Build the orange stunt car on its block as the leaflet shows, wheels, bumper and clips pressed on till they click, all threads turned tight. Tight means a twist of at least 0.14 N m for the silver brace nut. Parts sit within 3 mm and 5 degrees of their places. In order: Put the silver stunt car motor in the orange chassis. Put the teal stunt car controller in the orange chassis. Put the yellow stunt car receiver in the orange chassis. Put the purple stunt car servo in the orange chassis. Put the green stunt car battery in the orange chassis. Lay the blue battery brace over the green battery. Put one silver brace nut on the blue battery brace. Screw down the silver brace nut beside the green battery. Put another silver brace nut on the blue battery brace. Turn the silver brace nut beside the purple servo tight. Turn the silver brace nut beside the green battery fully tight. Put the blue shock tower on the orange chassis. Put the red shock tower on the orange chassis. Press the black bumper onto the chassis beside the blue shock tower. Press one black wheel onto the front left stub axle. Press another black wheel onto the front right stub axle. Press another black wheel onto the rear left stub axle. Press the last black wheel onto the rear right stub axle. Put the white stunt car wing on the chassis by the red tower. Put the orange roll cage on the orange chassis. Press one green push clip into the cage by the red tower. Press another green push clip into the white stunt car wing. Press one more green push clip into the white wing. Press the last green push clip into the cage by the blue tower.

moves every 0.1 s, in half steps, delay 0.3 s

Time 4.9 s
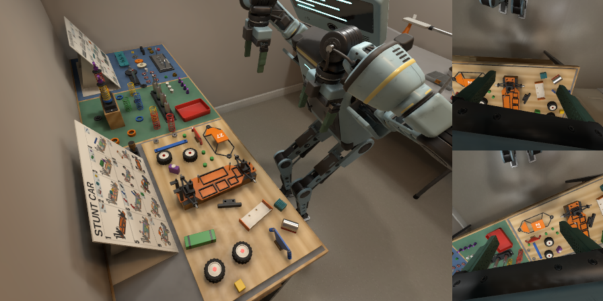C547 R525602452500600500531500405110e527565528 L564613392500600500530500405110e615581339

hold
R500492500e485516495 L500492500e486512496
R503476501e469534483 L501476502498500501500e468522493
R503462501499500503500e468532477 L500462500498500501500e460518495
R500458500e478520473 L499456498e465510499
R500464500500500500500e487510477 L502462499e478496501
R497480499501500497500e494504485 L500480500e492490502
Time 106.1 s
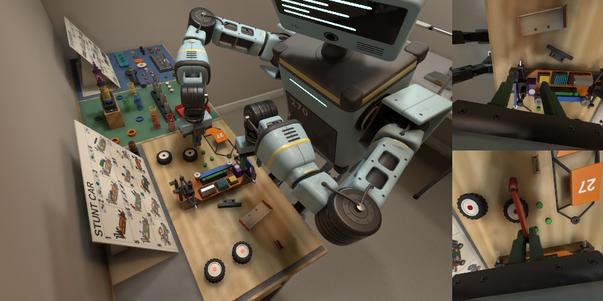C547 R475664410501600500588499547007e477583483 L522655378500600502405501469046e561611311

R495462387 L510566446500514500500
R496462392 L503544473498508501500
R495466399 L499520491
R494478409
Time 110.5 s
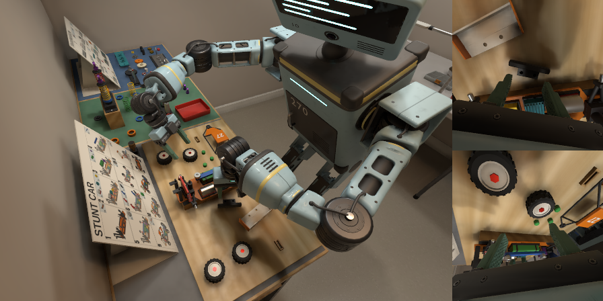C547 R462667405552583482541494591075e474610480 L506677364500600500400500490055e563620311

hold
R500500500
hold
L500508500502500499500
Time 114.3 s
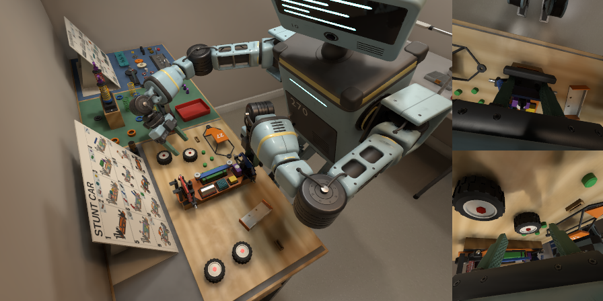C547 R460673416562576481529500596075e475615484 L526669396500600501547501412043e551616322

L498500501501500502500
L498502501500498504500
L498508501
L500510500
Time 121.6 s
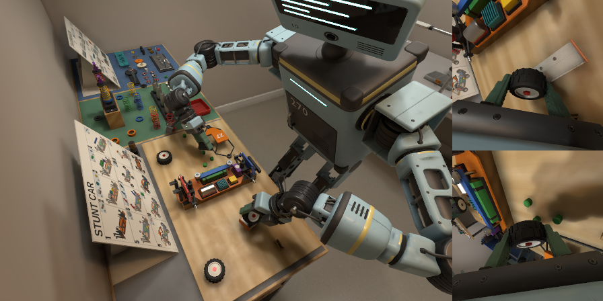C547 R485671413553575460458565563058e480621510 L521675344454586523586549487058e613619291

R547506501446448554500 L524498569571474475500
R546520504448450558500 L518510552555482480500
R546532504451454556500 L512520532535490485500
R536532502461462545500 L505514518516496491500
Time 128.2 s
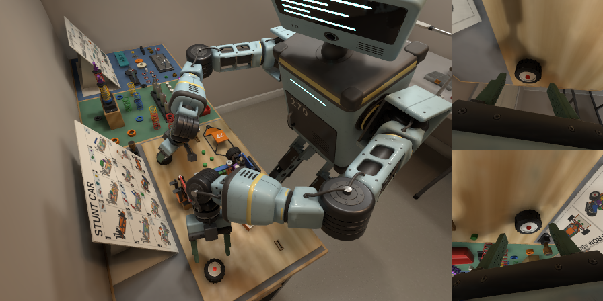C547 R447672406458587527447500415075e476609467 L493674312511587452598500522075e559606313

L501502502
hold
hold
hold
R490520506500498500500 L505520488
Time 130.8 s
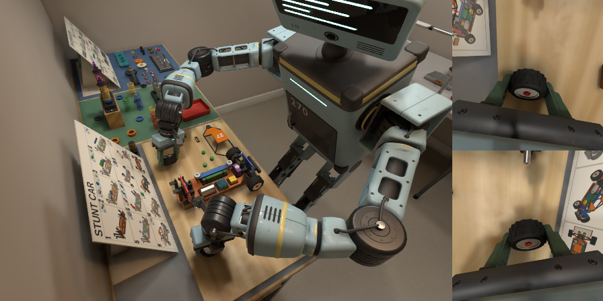C547 R449679400494596474431477432058e475619488 L489681323485598509593511534058e573615303

R528492468459508448500 L482492557564496519500
R525492472460508449500 L482490554561498518500
R519492477467506459500 L486490540549498513500
R514494485476504470500 L491492528535498510500
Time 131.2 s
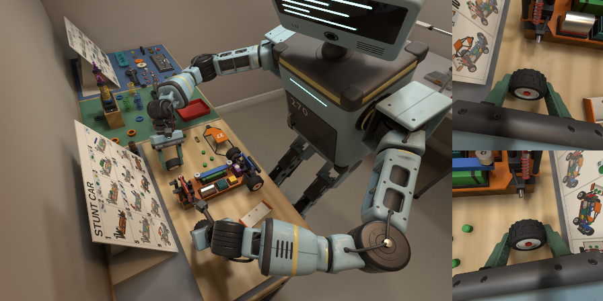C547 R454677394519582446419483445058e478629492 L486680333470584546590509543058e579627302

R509496492487502485500 L495496515517498506500
hold
hold
hold
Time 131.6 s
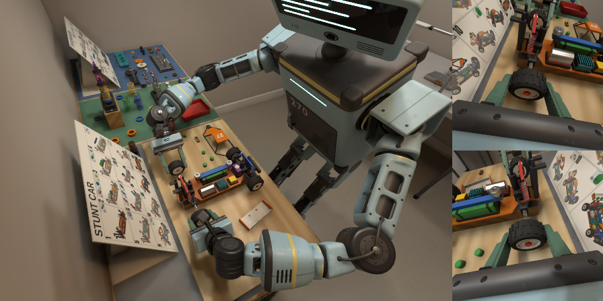C547 R459675388541552425412499452058e482640491 L482678344460552575588499547058e581638306

R505500488503500501500 L498502508
R508498477 L496504514499502498500
R508496477503500501500 L495504512
R505500485 L494500510
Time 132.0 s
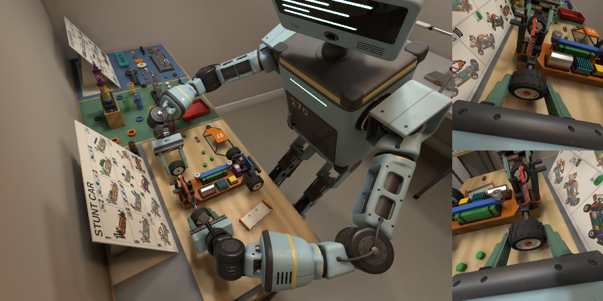C547 R459675388541549424412500452058e483640491 L482678345459550576588499548058e581639306

R506500490 L494500510
R506500490 L494500513e493492500
R509500483 L491500517e489492501
R511500480 L490500519e490498506
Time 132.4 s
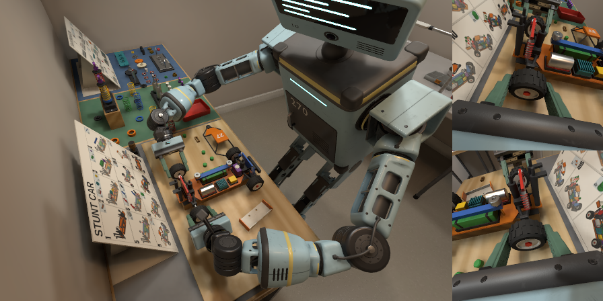C547 R461675383541551425412500452058e482640488 L481678347460551576588499547058e579639307

R513500479 L490502522e489502509
R509500483 L492500518e491502508
R513500479 L489500525500500500500
R516500472 L486502529
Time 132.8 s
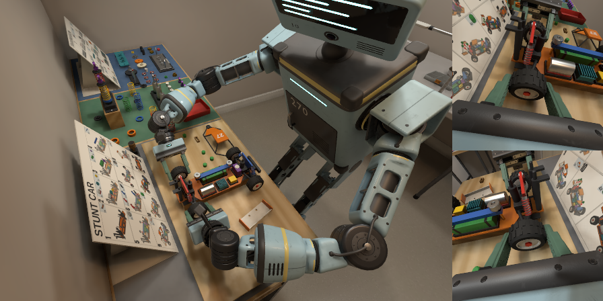C547 R462675381541551425412501452058e482640486 L479678350460551576588499547058e577638308

L487502530
hold
hold
R513500483 L494502522
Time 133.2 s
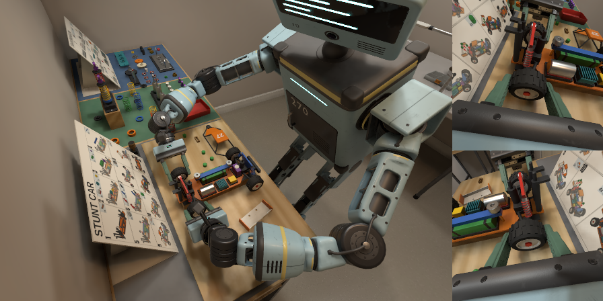C547 R462675379540552425412501453058e482640486 L478678351460552575588499548058e577638308

R507502492500500500500 L498500513
R502502496 L500500507
R499502503502500499500 L502500503502500499500
L503500501
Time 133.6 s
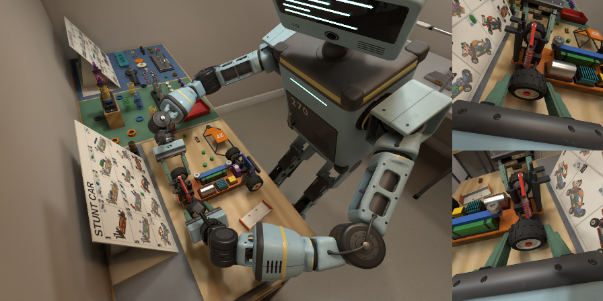C547 R462675379541552425412501453058e482640485 L478678351460552575588499548058e577638308

hold
hold
hold
L501500502
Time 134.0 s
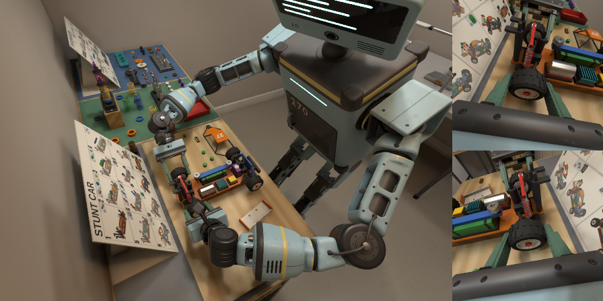C547 R462675379541551425412501452058e482640485 L478678351460552576588499548058e577638308

R500502500502500499510 L502500503502500499510
hold
hold
L500500500500500500500
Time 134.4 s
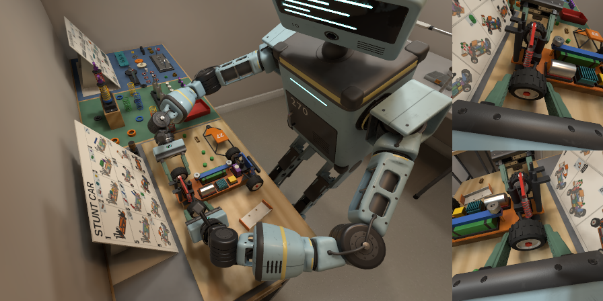C547 R462675379541551425412501452058e482640485 L478678351460552576588499548058e577638308

R498498501 L501500497
R492490514 L507490484
R485480530 L517480469
R477472541e491480533 L523472459
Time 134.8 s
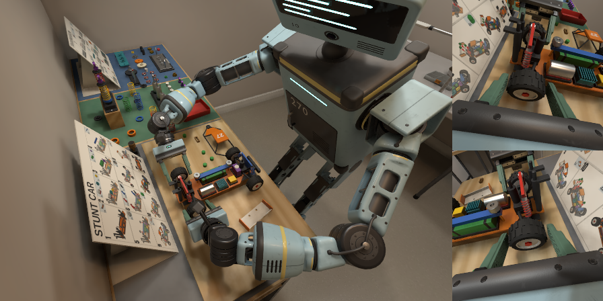C547 R462675380542552425412502452068e482640485 L479678352460551576588498548068e577638308

R480470546499496503514e492476534 L527470459497502502500
R509482552505482520500 L541484479475512509500
R538492554509466541500 L557500502452524516460
R554502561512458553500 L569514511440530520460
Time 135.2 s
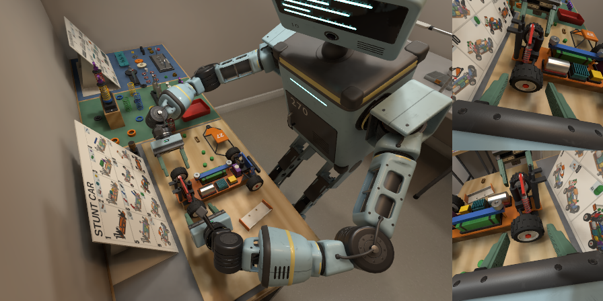C547 R459671385541552425412502453068e481637489 L482674346460551576588498548068e581637305

R556500565512454558500 L572512509437532522460
R557500567515452558500 L572512509434534522471e544456472
R554498566515450558500 L572510509433536520500
R554498566516446553500 L575508510435538514500
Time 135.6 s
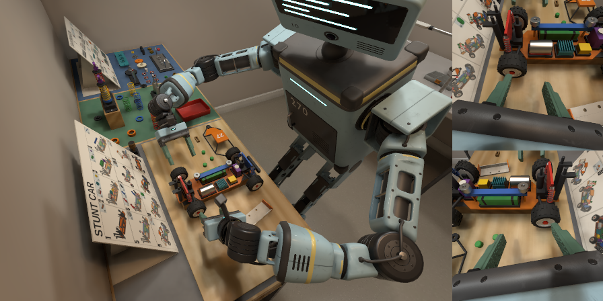C547 R464669395541564435423486438082e480631500 L491673344463566566592517535055e590630298

R557498567521444548500 L575508510436542509500
R557496567524440542500 L574508508436546500500
R557498567527438535500 L573508507438546492500
R557498567529436530500 L571506508438546489500e468478504
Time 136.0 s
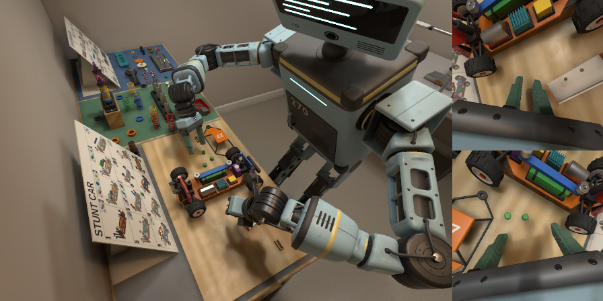C547 R478669412525588459468467411082e481624510 L509675346465588533591540489019e598622293

R553498564529440527500 L567504505441544490500e463480507
R540498551525452520500 L555502503452536493500e467486507
R529498534519466512500 L539502503467524494500
R514498517510482506500 L519500501482512497500
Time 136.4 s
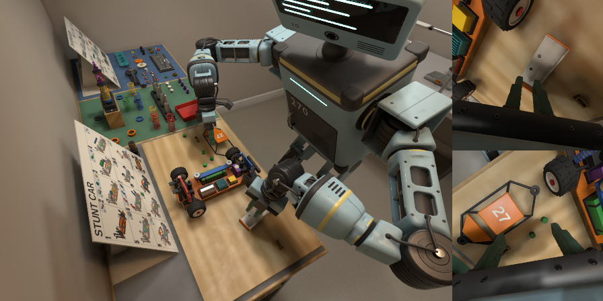C547 R490669427511598485521483404082e481618513 L525676348473596499579522442019e595617293

R505500504
hold
hold
R500500500500500500500 L496514498501500497500
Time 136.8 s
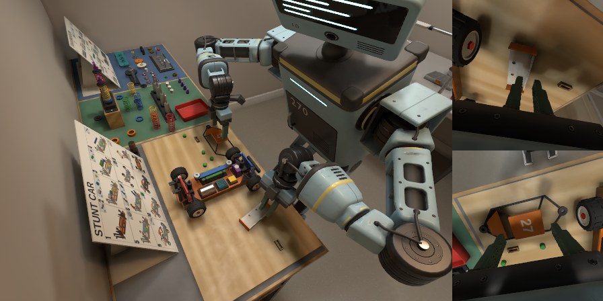C547 R497668436501600500547500412082e480617511 L534676348473594478566501425019e590616295

L492530493
L489538493
L489536493
L492526493
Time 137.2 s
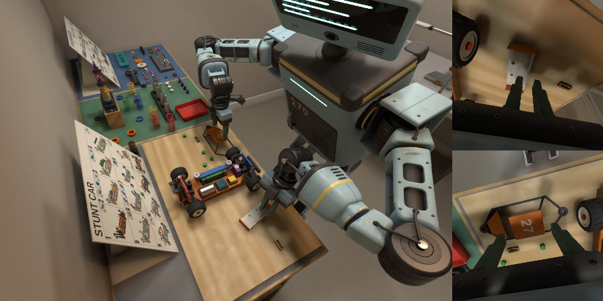C547 R497668436501600501548500412082e479617511 L534677348474594478566500425019e589616295

L495516496500500500481
hold
hold
hold
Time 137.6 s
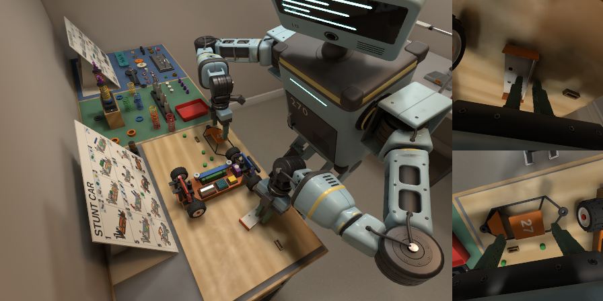C547 R497668436501600501548500412082e479617511 L532684347475594478566500425019e589620295

L500496500
L500482500
L494466501500504500500
L462450506501526495500
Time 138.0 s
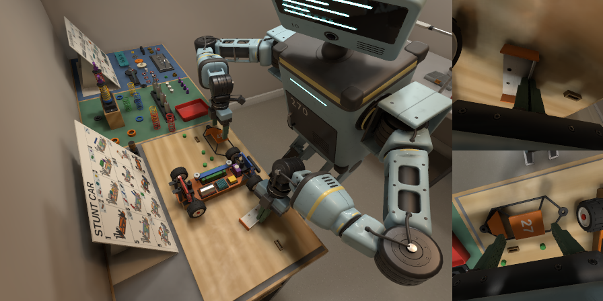C547 R497668436501600501548500412082e479617511 L531685346475594478566500425002e589620296

L425440510502548492500e463450507
L407434514503560489500
L402430514503566489500
L399432516504570491500
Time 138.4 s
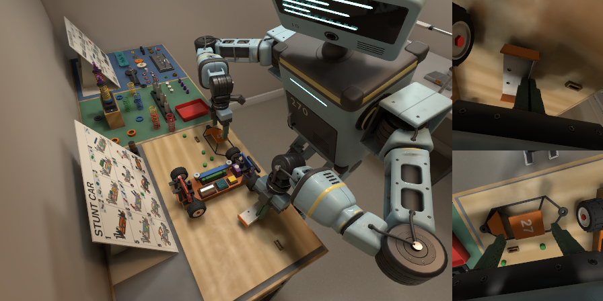C547 R497668436501600501548500412082e479617511 L530680347475595479563500422002e588617295

L399438516505572493500
L393444518505574497500
L388454518504576500500
L392466516505574504500e431490553
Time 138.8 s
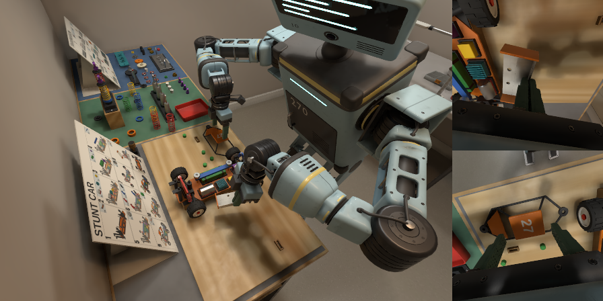C547 R497668436501600501548500412082e479617511 L507664350477597496514499401002e577606300

Re500494500 L395478514506572506500e434496561
L406490512505564509500e439506563
L416500511506556510500
L423508510504552511500
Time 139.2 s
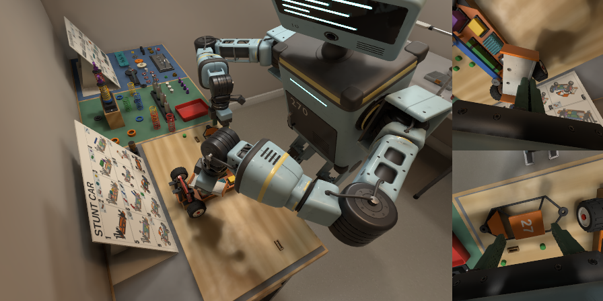C547 R497668436501600501548500412082e479617511 L483654354481597513459504409002e562603310

L433504508503544510500
L446506506502536508500
L461504504501526506500
L482504501500514504500
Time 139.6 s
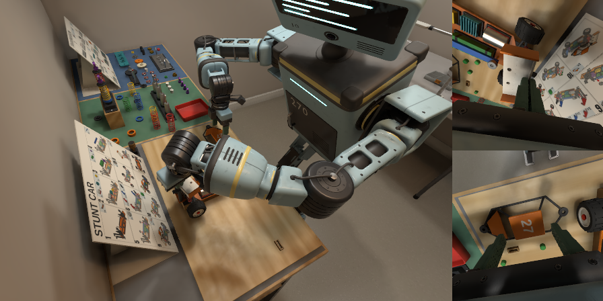C547 R497668436501600501548500412082e479616511 L466653357483595525426505433002e548605325

hold
hold
hold
hold
